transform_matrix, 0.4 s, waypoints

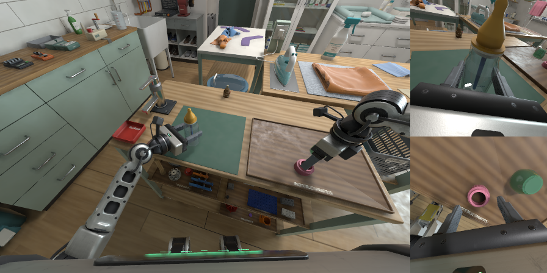R 326 -357 73, 0 0 -100, 49 -87 0, 76. L 470 35 69, 65 -73 -20, -75 -66 0, 57. Base. Camera 116 -2 462, 63 -1 -78, -2 -100 0
right matrix: 0.873 0.488 0.002 0.326 0.488 -0.873 0.001 -0.357 0.002 0.001 -1.000 0.073; gripper: 0.076
left matrix: 0.136 -0.750 0.647 0.470 -0.153 -0.661 -0.734 0.035 0.979 0.001 -0.205 0.069; gripper: 0.057
base: 0.000 0.000 0.000

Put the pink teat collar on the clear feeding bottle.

right matrix: 0.873 0.488 0.000 0.327 0.488 -0.873 0.001 -0.357 0.001 -0.001 -1.000 0.021
left matrix: 0.137 -0.750 0.647 0.470 -0.154 -0.661 -0.734 0.035 0.979 0.001 -0.206 0.068; gripper: 0.047
